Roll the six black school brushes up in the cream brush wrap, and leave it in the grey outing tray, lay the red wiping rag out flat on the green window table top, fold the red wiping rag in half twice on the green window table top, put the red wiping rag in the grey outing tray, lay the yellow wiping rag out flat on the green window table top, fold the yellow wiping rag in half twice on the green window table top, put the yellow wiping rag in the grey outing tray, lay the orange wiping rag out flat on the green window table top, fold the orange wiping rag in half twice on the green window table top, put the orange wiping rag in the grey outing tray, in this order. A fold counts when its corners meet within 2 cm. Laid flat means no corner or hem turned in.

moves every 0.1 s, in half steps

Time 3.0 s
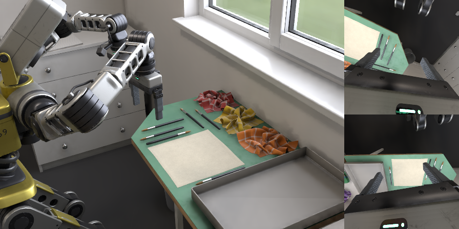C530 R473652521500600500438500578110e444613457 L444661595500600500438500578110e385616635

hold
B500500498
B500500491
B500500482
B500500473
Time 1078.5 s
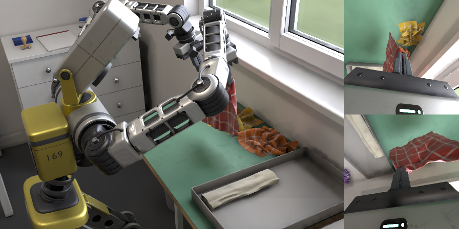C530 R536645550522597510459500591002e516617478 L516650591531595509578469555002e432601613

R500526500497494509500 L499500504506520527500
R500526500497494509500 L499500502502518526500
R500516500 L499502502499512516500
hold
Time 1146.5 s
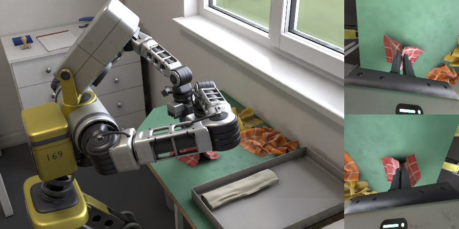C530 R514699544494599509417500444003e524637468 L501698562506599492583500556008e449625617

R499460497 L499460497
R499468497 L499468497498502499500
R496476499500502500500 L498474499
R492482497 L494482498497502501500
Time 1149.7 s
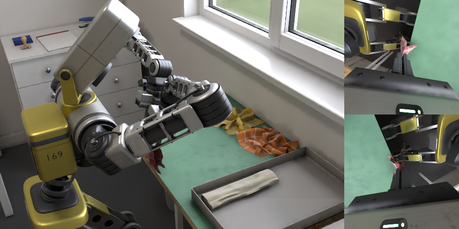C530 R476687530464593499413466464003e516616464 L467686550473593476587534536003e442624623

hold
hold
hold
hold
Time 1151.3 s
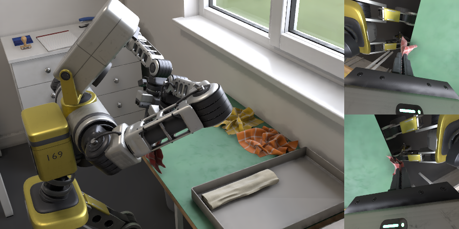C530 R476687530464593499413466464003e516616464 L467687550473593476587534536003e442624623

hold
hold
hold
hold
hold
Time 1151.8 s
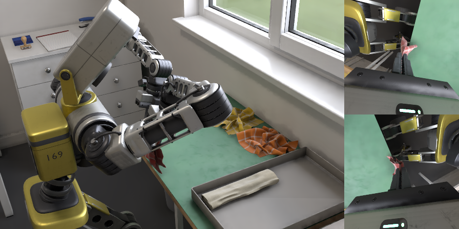C530 R476687530464593499413466464003e516616464 L467687550473593476587534536003e442624623

R498506499 L498506499
R496512499500498500500e496492505 L494512498500498500500
R494514498500496500500e493486508 L492516497
R495514496e493486508 L494514498500496500500
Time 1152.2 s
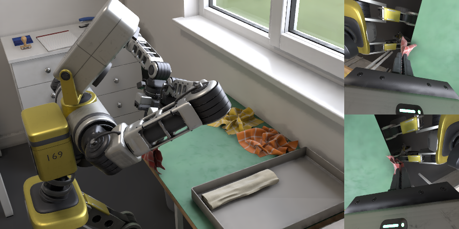C530 R475689530464593498414466462003e516615465 L466689550474593476587534537003e442625623

R497516497501498498500e495488509 L494514498501496498500
R497516497501498498500e495490509 L493516496
R494516498501496498500e494490511 L493516496501498498500
R494516498e494490511 L492516497501496498500
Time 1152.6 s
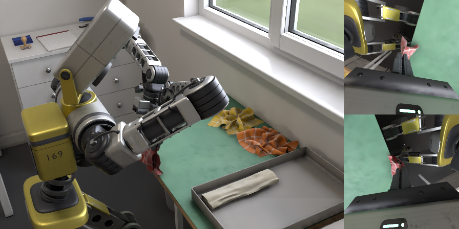C530 R474693529465594498414467460003e515613467 L465692549476594476586533539003e443626623

R495516496501496498500 L491516497501496498500
R495516496501496498500 L491516497501496498500
R493516496501496498500 L491518495501496498500
R492516497501496498500 L491518495501496498500
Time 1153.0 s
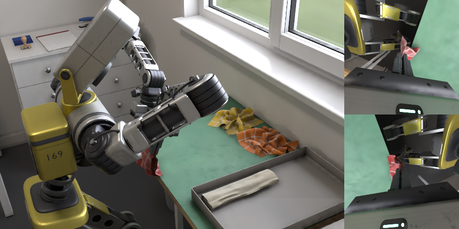C530 R473696528467594497415469458003e514612469 L463696548478594475585531542004e443626624

R492518497501496496500 L491516495501496498500
R494518498503496497500 L491516497501496496500
R495516496503496497500 L492516497501496496500
R497514497501496496500 L492516497503496497500
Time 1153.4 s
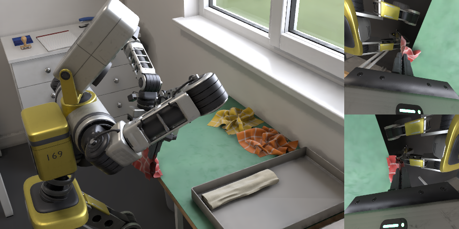C530 R471700528469595498416472455003e514612471 L461699547481595476585529545004e443627624

R496514499501498496500 L493516496503496497500
R496516499501498496500 L495516496502498494500e503492492
R496516499504496495500 L496514499502498494500
R498514499 L496512499
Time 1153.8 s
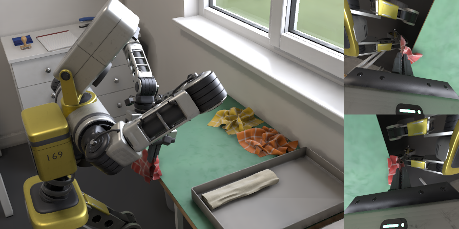C530 R471703528472596499416475452003e514612473 L460703547484596477585525547003e443626622

R500508500 L498508499501498498500
L500504500
hold
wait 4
R504500501501500498500 L504500501503500499500
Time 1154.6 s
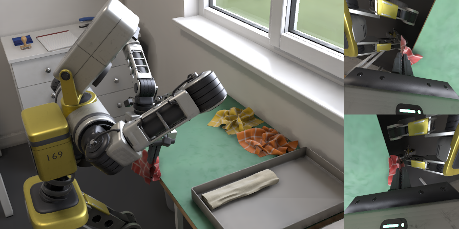C530 R471704528472596499416475452003e514612474 L460703546485596477584524548003e444626622

R508500503501500496500 L508500503
R509500503501498496500 L509502505501500498500
R509502505501498496500 L509502505501500496500
R509502505 L509502505
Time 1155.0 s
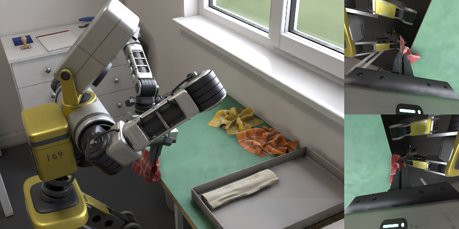C530 R473704528475597500416478451003e514612474 L462704547487597478585522548003e444625622

R509502505501500496500 L507502504503498497500
R509502503503500497500 L507504504503498497500
R507504504503500497500 L508504503501500496500
R507504504503500497500 L508504503501500496500
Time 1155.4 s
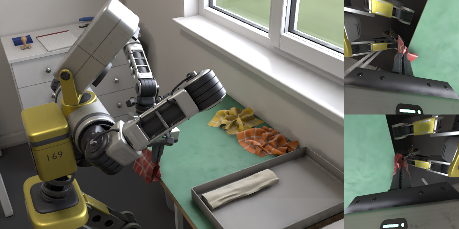C530 R474705529477597501415481451003e513612474 L463704548489597480585519549003e444625622

R509506505501498496500 L507504504501498496500
R509506503502498494500 L507506504503498497500
R508508503e493490508 L507510504504500495500
R506510502501500496500e490486511 L508510503
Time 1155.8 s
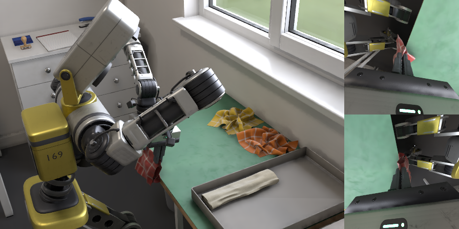C530 R476706530480598502415484450003e513611476 L465706549492598482585516550003e444625621

R505510504504500495500e489486513 L506510502501500496500
R506510502504498495500e489486513 L505510504502498494500
R506510502504498495500e487484514 L501510503504498495500
R504510501e486484516 L502510501
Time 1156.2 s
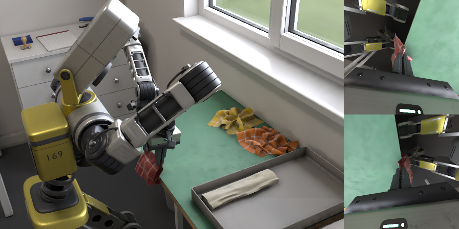C530 R477708531483598505415488449003e510608478 L466708550496598483585512551003e445625621

R504510501501500496500e483484518 L504510501501500496500
R504510501501500496500e481482519 L504510501502500494500
R502508501502500494500e481482519 L502508501
R500504500e487488513 L500504500503498499500
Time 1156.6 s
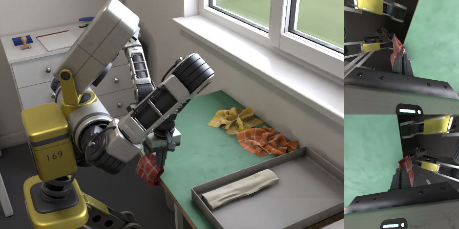C530 R478710531486599506415491449003e507604482 L466710550498599485586509551003e446625620

R500502500e496496505
L500502500501500498500
L500500500
hold
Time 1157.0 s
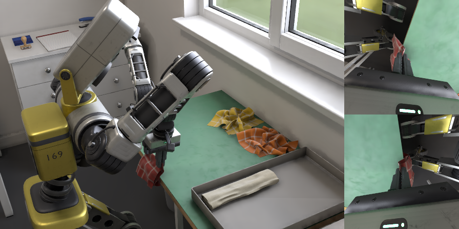C530 R478711531487599506415492449003e506604483 L466710550499599485585508551003e447625620

hold
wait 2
R492496497499498504500 L492496497499500504500
R486490493498498506500 L486490493496500505500
R484486490496500505500 L484486492496500505500
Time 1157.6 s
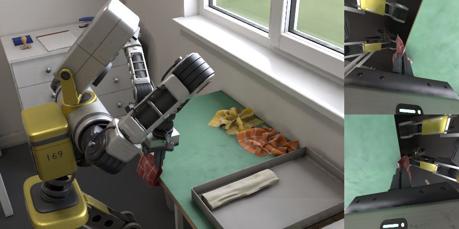C530 R476709530484599505415489448003e507604482 L464709549497599484585511551003e446625620

R486482493496500505500 L486482493498498506500
R489480494496498505500 L487480494498498506500
R491478495498498506500 L491480495496500505500
R494476498498500506500 L494476498496500505500
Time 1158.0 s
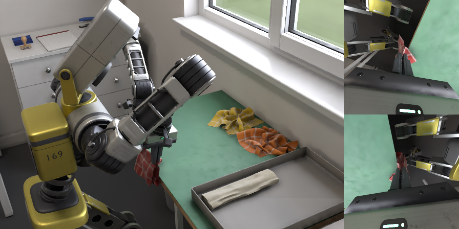C530 R474705529480598503416485448003e507604478 L462705547493598481584516551003e444624621

R496472499497500503500 L496472499
R498468499497498503500 L498468499499498504500e487482502
R498464499499498504500 L498464499
R500460500499500504500 L498460499499498504500
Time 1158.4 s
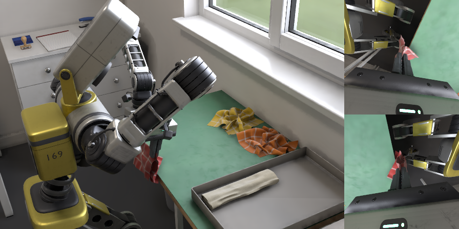C530 R473698529478598501417482448003e507603474 L461697547491598480583518552003e441621622

R499458502 L497458501499500504500
R497458501497498501500 L497458501499500504500
R497460501 L498458499
R500462500499498504500 L500462500499498502500
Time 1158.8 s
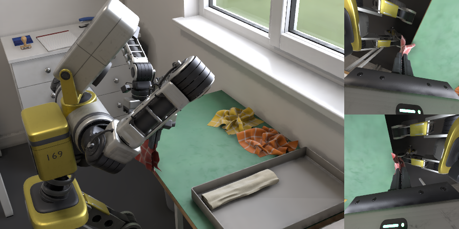C530 R473689529477597500417480447003e506601470 L461688547489597479583520552003e438619623

R502464501 L499464502
R503466503 L501468503
R506470506501500498500 L505468504501500498500e485486501
R511470510501498496500 L512470508e485486501
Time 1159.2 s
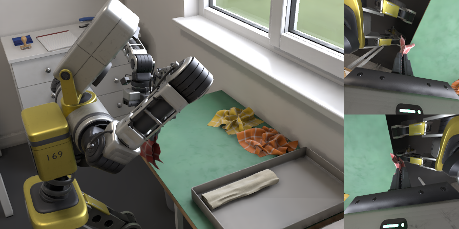C530 R474682530477597500418480447003e505600466 L462681548490597479583520553003e435616623

R517470512501498496500 L519470513501498496500
R524470517503500497500 L524470517502498494500
R528472518504500495500 L528470518504498495500
R531472519504498493500 L531472519504498495500
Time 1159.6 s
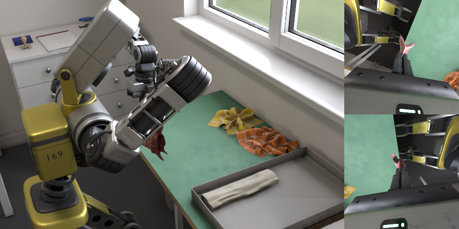C530 R479675533480598502417484446003e504599465 L467675552493598481582516554003e433614623

R535474522504498493500 L533476520504500493500
R537476523504500495500 L535478522504500493500
R535480522504500495500 L535478522504500493500
R533482522504500493500 L535482522502498494500e494492498
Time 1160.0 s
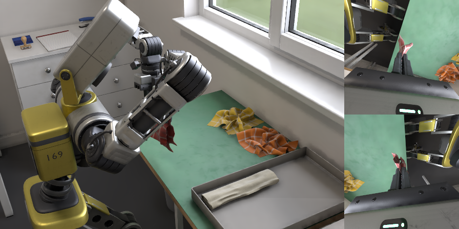C530 R486671538484599505417489445003e504599466 L474670556498599483583511554003e432614623

R533484522504500493500 L533484522502498494500
R533488520504500495500 L531486521504500495500
R531490519503500497500 L531490519504500495500
R531490519503500497500 L531492519504500495500
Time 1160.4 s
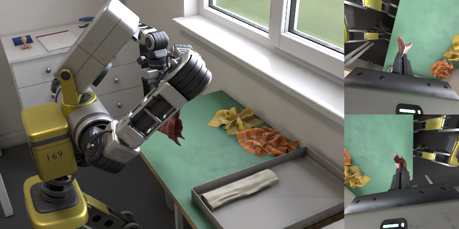C530 R493668543487599507417493445003e504599468 L481667561501599485583507555003e432613623

R531490521504500495500 L531492521502500494500
R533492522504500495500 L533492522501500496500
R533492522504502495500 L535492522501500496500
R535494522503502497500 L535492522504502495500
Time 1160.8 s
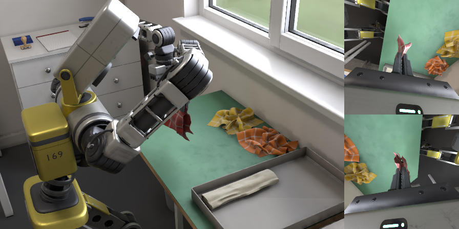C530 R500666547490599510416497445003e505600470 L488665565504599486584504555003e434614623

R535494522503502497500 L535494522504502495500e506498496
R535496522504500495500 L537496523502502494500e506498496
R533498522 L535498522
R521500513 L521500513501500496500
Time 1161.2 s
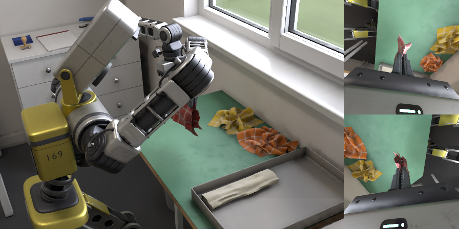C530 R507665552492599512416500446003e506602474 L495665570507599488584501554003e435614622

R509500505501502498500 L509500505503500499500
hold
hold
hold
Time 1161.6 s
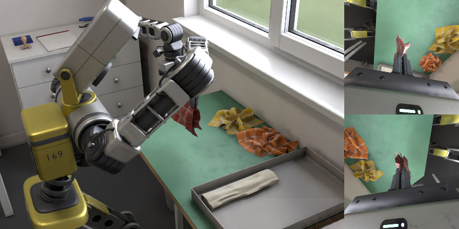C530 R508665552493599512416501446003e506602474 L496665570507599489584500554003e436614622

hold
hold
hold
hold
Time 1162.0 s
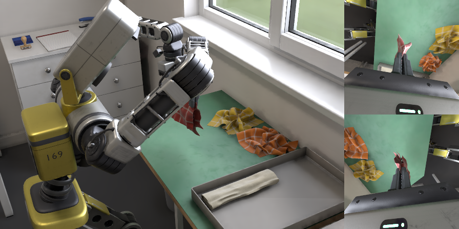C530 R508665552493599512416501446003e506602474 L496665570507599489584500554003e436614622

hold
hold
hold
hold
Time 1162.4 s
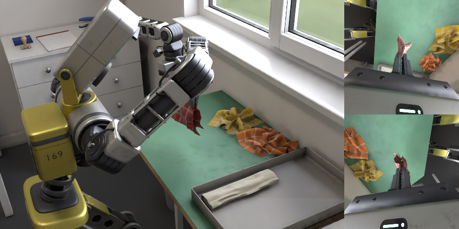C530 R508665552493599512416501446003e506602474 L496665570507599489584500554003e436614622

hold
hold
hold
hold
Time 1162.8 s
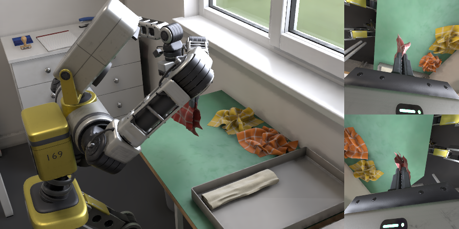C530 R508665552493599512416501446003e506602474 L496665570507599489584500554003e436614622

hold
hold
hold
hold
